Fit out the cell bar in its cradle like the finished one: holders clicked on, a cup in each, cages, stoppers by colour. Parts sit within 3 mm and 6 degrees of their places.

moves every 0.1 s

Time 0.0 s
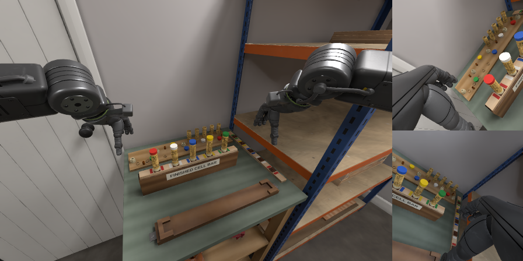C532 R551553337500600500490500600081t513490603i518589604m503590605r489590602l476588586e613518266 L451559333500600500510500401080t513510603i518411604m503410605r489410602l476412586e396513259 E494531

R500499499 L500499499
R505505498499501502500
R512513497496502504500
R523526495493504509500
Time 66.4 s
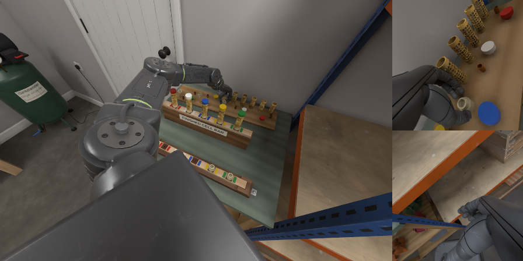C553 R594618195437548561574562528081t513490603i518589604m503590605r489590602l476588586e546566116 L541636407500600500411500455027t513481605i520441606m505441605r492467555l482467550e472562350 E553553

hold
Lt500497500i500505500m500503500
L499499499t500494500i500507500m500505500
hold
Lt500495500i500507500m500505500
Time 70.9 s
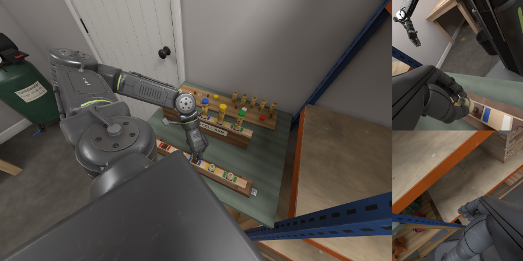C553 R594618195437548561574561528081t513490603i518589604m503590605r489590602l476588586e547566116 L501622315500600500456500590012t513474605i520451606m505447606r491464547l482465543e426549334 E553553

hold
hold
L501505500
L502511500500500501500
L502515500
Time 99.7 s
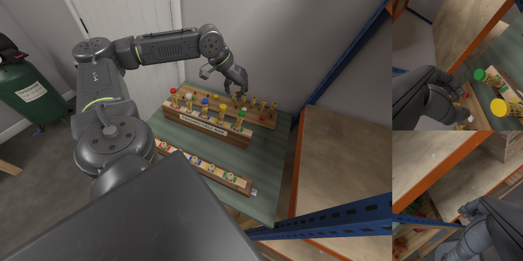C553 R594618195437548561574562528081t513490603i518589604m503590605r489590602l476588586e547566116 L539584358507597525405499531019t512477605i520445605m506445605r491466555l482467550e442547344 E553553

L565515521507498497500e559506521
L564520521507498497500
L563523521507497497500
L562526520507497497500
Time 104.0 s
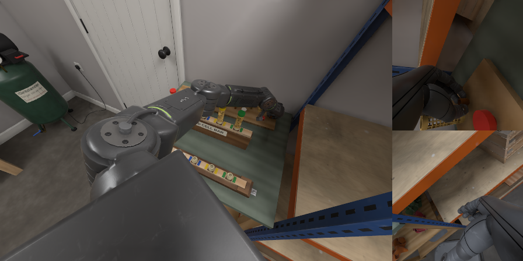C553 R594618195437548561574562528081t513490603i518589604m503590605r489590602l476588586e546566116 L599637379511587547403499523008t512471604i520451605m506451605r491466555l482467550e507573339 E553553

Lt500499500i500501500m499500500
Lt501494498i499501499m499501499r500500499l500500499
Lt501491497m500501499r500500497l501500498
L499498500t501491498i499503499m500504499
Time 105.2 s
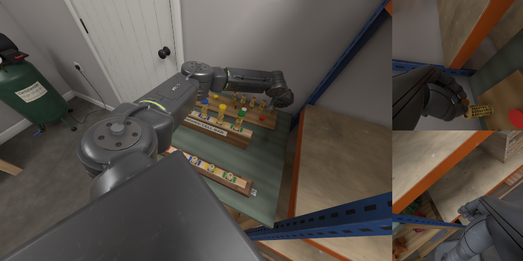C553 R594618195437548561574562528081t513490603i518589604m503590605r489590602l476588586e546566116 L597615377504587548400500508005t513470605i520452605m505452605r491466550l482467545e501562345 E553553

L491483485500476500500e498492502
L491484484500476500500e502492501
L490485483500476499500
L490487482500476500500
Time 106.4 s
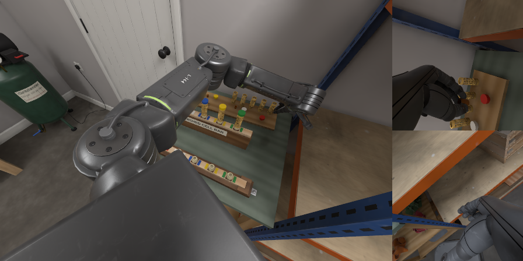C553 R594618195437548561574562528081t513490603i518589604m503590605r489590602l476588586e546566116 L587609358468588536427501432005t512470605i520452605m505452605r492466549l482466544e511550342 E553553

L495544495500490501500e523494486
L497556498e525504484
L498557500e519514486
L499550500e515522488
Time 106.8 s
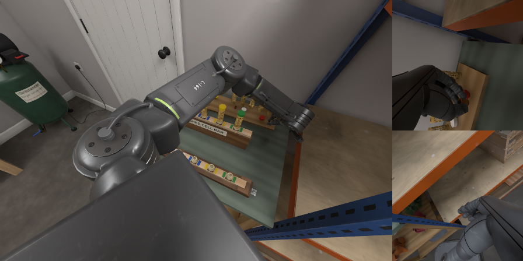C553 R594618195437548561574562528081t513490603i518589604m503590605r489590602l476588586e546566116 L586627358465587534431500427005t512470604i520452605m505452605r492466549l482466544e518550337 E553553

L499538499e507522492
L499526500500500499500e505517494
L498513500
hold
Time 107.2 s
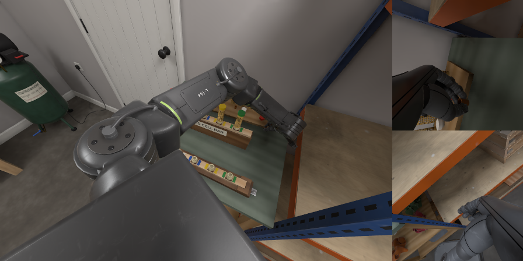C553 R594618195437548561574562528081t513490603i518589604m503590605r489590602l476588586e546566116 L586635358465587534431501427005t512470605i520452605m505452605r492466549l482466544e521556335 E553553

hold
L499500500
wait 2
L499504500
L498508500
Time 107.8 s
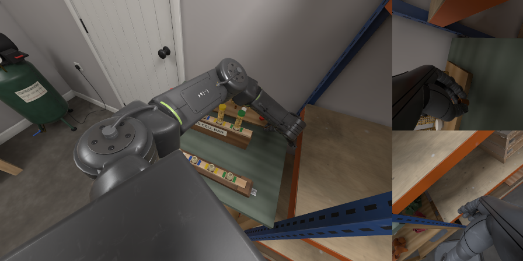C553 R594618195437548561574562528081t513490603i518589604m503590605r489590602l476588586e546566116 L586636358465587534431501427005t512470605i520452605m505452605r492466549l482466544e521557335 E553553

L498510500
L499508500
L499506500
L499504500t500495498i500502499m500502499r500499500
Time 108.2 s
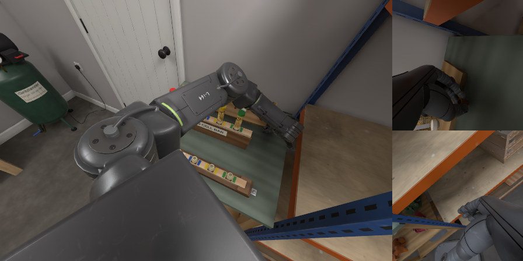C553 R594618195437548561574562528081t513490603i518589604m503590605r489590602l476588586e546566116 L586639357465587534431500427005t512470605i520452605m505452605r492466549l482466544e521559334 E553553

Lt500498500i500501500m500501500r500499500
Lt500501500i500499500m500499500r500501500
Lt500501500i500499500m500499500r500501500
Lt500502500i500498500m500498500
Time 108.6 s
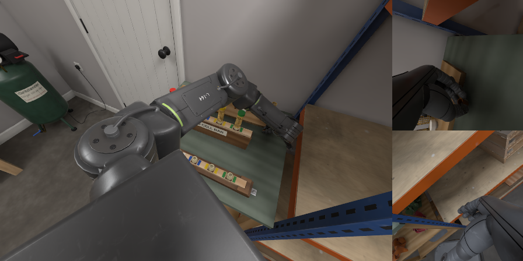C553 R594618195437548561574562528081t513490603i518589604m503590605r489590602l476588586e546566116 L586640357465587534431501427008t512471605i520451606m505451605r492466549l482466544e521559334 E553553

Lt500503500i500497500m500497500
Lt500506500i500494500m500494500r500500501l500500501
Lt500504500r500500503l501501502
Ll501502503
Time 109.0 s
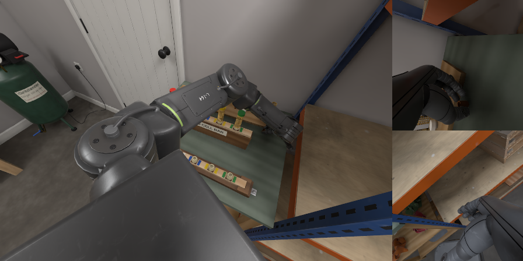C553 R594618195437548561574562528081t513490603i518589604m503590605r489590602l476588586e546566116 L586640357465587534431501427017t512476605i520446605m505446605r492466550l482466545e521559334 E553553

Lr500500504
Lr500500504l500501502
L499500500r500500502
L499499500r500500502l500500501
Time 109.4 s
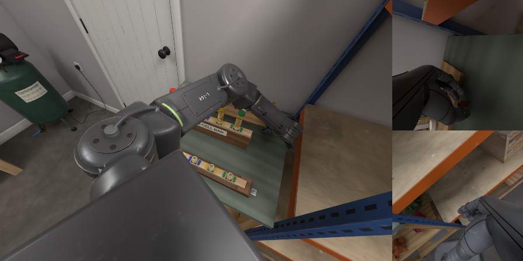C553 R594618195437548561574562528081t513490603i518589604m503590605r489590602l476588586e546566116 L586640358465587534431501427019t512476605i520445606m505445605r492466555l482468548e521559334 E553553

L499495499l500500501
L500489499
L502483497l500500501
L504480496
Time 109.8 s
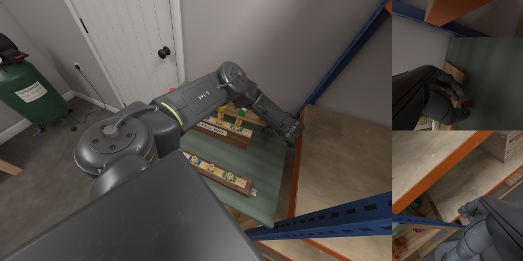C553 R594618195437548561574562528081t513490603i518589604m503590605r489590602l476588586e546566116 L586637357465588534431501427019t512477605i520445606m505445605r492466556l482468549e521558334 E553553

L503475496
L501470498499500501500t500501500l500499501e497481504
L499457500e494473507
Re501499500 L499445501e494461506
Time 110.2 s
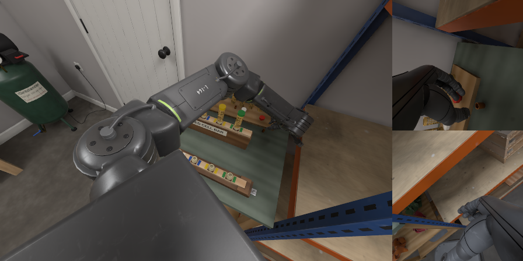C553 R594618195437548561574562528081t513490603i518589604m503590605r489590602l476588586e546566116 L587627356465588533431500428020t512477605i520445606m505445605r492466556l482467550e520552336 E553553

L498441501499502499500e491454506
L498445500498504498500
L496462501495510496500
L496480502493515494500
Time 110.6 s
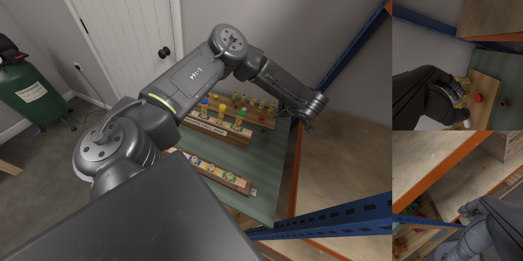C553 R594618195437548561574562528081t513490603i518589604m503590605r489590602l476588586e546566116 L587609356468589533428500431020t512477605i520445606m505445605r492466556l482467550e516538339 E553553

L495493503491519493500
L495498503490521493500
L495499503489521494500
L495499502489521494500
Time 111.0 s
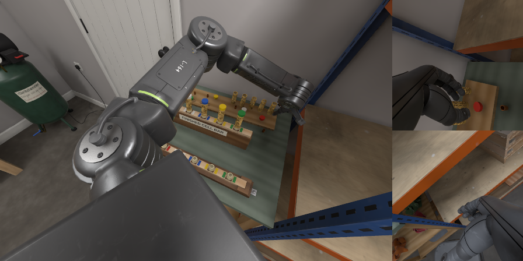C553 R594618195437548561574562528081t513490603i518589604m503590605r489590602l476588586e546566116 L587608357483594528414499450020t512477605i520445606m505445605r492466556l482467550e505537344 E553553

L496499502489521494500
L496499502488521495500
L496500503488521496500
L496500504488521497500
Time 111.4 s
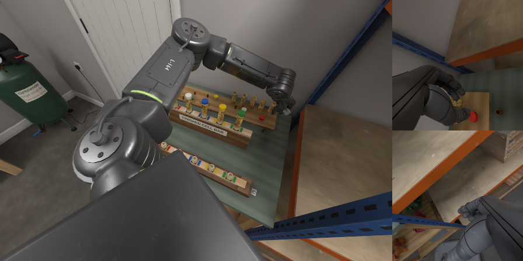C553 R594618195437548561574562528081t513490603i518589604m503590605r489590602l476588586e546566116 L586608357494598518404499473020t512477605i520445606m505445605r492466556l482467550e496539348 E553553

L497500504488521497500
L497501504488520498500
L497507503489518498500
L498517502490516499500
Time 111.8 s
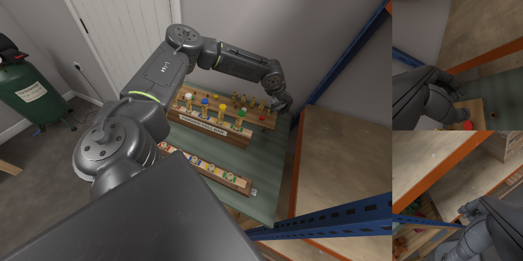C553 R594618195437548561574562528081t513490603i518589604m503590605r489590602l476588586e546566116 L586609358499600505400499496020t512477605i520445606m505445605r492466556l482467550e492543349 E553553

L498534500494511499500
L499547499
L499548499
L498539499500500500500e508518496
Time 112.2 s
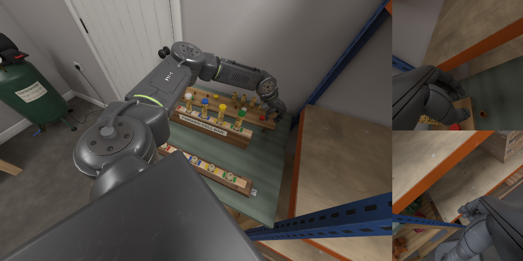C553 R594618195437548561574562528081t513490603i518589604m503590605r489590602l476588586e546566116 L586622358500600500400500506020t512477605i520445606m505445605r492466556l482467550e494553348 E553553

L498523499
hold
hold
L499500500
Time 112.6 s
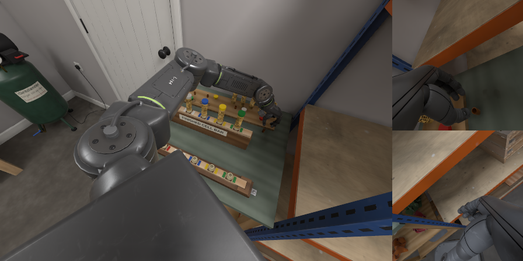C553 R594618195437548561574562528081t513490603i518589604m503590605r489590602l476588586e546566116 L585628358500600500400500506020t512477605i520445606m505445605r492466556l482467550e495555348 E553553

hold
L499501500
L498510501
L497520503
L497527502
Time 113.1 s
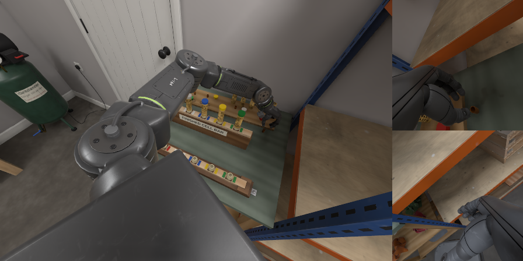C553 R594618195437548561574562528081t513490603i518589604m503590605r489590602l476588586e546566116 L585631358500600500400500506020t512477605i520445606m505445605r492466556l482467550e496558348 E553553

L498526501
L499520500
L499513500
hold
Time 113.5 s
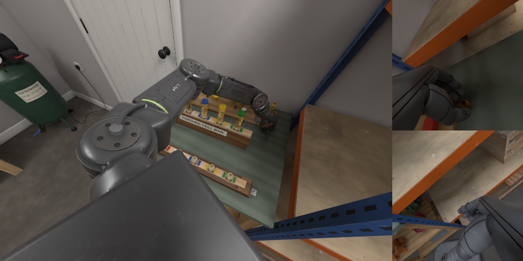C553 R594618195437548561574562528081t513490603i518589604m503590605r489590602l476588586e546566116 L585639359500600500400500506020t512477605i520445606m505445605r492466556l482467550e497563346 E553553

hold
hold
Lt501496500i500504500m500503500
Lt501494500i500506500m500506500
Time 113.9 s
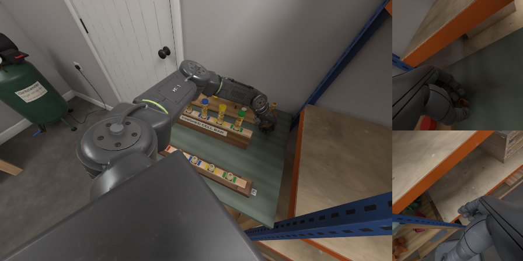C553 R594618195437548561574562528081t513490603i518589604m503590605r489590602l476588586e546566116 L585640359500600500400500506017t512476605i520446606m505446606r492466556l482467550e497563346 E553553

hold
Lt500494500i500506500m500506500
Lt500495500i500506500m500506500
Lt500495500i500506500m500506500
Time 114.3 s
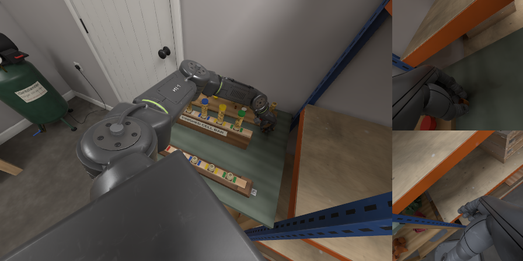C553 R594618195437548561574562528081t513490603i518589604m503590605r489590602l476588586e546566116 L585639359500600500400500506006t513471605i521452606m506452606r492466556l482467550e497563346 E553553

Lt500497499i499502499m500502499
Lt501492497i499503498m500502498r500500498l501500499
L499499500t501491496l501500498
L499491500500501500500t501490497i499505499m499505498r500500497
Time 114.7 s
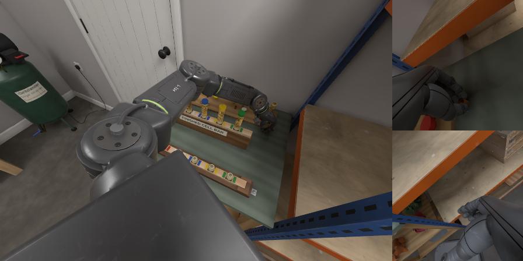C553 R594618195437548561574562528081t513490603i518589604m503590605r489590602l476588586e546566116 L585639359500600500400500506005t513470604i521452606m506452606r492466554l482467549e497563346 E553553

L499479500500503500500i499506499l500500498
L498463499500506500500r500500498l500500498
L497450498500509500500e491476507
L497440498500512500500i498507497m500503499r500500498l500500498e489472506
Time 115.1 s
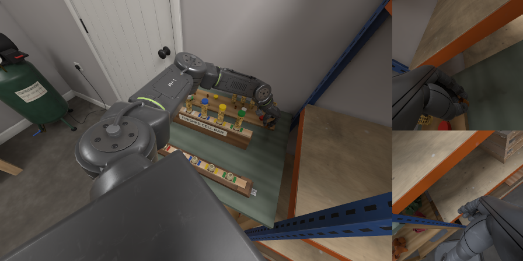C553 R594618195437548561574562528081t513490603i518589604m503590605r489590602l476588586e546566116 L585627359500600500401500513003t513469605i521453606m505454605r492466552l482467547e495558348 E553553

L495436496500513500500e489472506
L492436491500514500500e486473505
L487438486500514500500i498506498r500499498l500499499
L479445476500514500500
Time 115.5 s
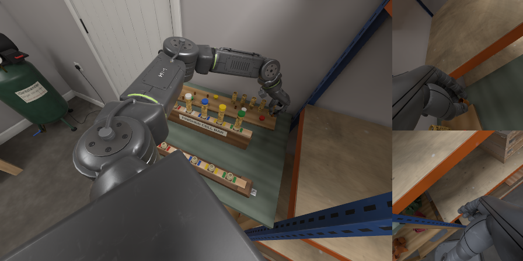C553 R594619195437548561574562528081t513490603i518589604m503590605r489590602l476588586e546566116 L582606355500600501404500529003t513469605i521453606m505454605r492466550l482466545e490549350 E553553

L471455468499514500500
L464469460499514500500
L460480455499514501500e464489502
L458489451500514501500
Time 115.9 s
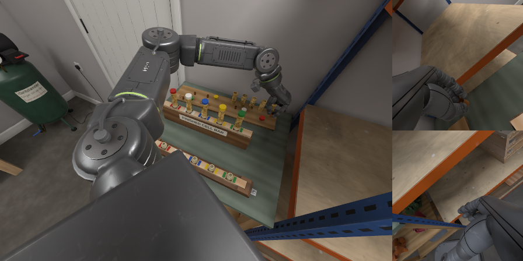C553 R594618195437548561574562528081t513490603i518589604m503590605r489590602l476588586e546565116 L571595342501600501410500544003t513469605i521453606m505454605r492465549l482466545e479543351 E553553

L457495450499514501500
L456500450499514501500
L456504450499514501500
L457512451499514500500
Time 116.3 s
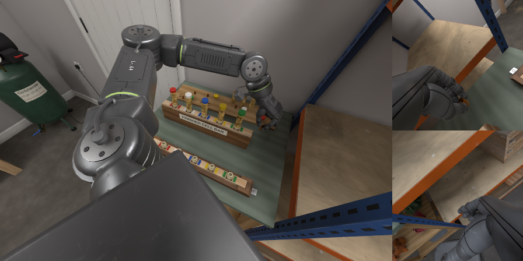C553 R594617195437548561574562528081t513490603i518589604m503590605r489590602l476588586e546566116 L556594325500600501418500558003t513469605i521453606m505454605r492465549l482466545e467542351 E553553

L459518452499514500500e478505497
L460526454499514500500
L462530455499514501500
L464536457499514501500
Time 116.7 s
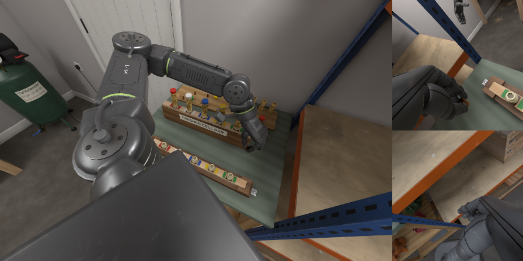C553 R594618195437548561574562528081t513490603i518589604m503590605r489590602l476588586e547566116 L543604310500600501429500570003t513469605i521453606m505454605r492465549l482466545e460546350 E553553

L467538461499514501500i498507498r500499499l500500499
L473539469499512500500
L480536478499510500500
L488530488
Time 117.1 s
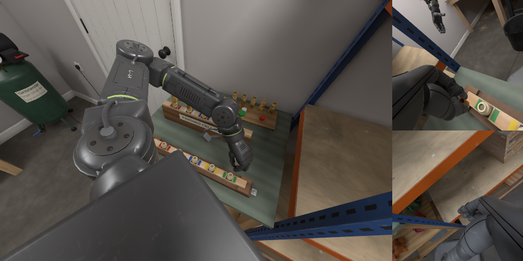C553 R594618195437548561574562528081t513490603i518589604m503590605r489590602l476588586e547566116 L535617300500600500439500579003t513469605i521453606m505454605r492465548l482466544e458551350 E553553

L494522495
L498513498500501500500
hold
hold
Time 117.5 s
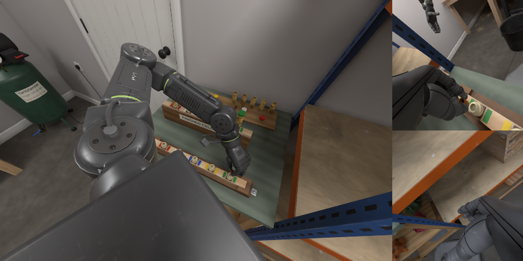C553 R594618195437548561574562528081t513490603i518589604m503590605r489590602l476588586e546566116 L534621299500600500440500580003t513469605i521453606m505454605r492465548l482466544e460553350 E553553

hold
L500508500
L500515500501500500500
L500516500e507504501
L499512500e505501501
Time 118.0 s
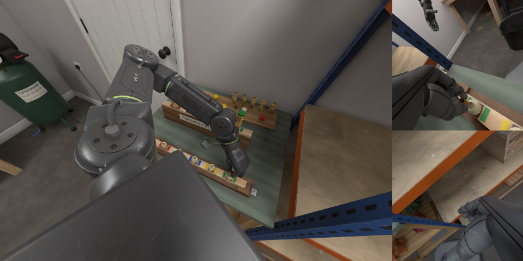C553 R594618195437548561574562528081t513490603i518589604m503590605r489590602l476588586e547566116 L534625299500600500440500580003t513469605i521453606m505454605r492465548l482466544e461554350 E553553

L499507500
L499506500
hold
L499502500
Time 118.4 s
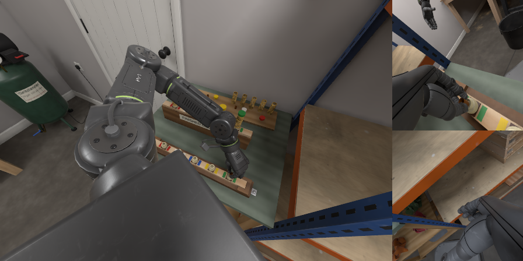C553 R594618195437548561574562528081t513490603i518589604m503590605r489590602l476588586e547566116 L534628299500600500440500580003t513469605i521453606m505454605r492465548l482466544e462555350 E553553

hold
hold
L499501500
L499502500t501494499i498505498m500502499
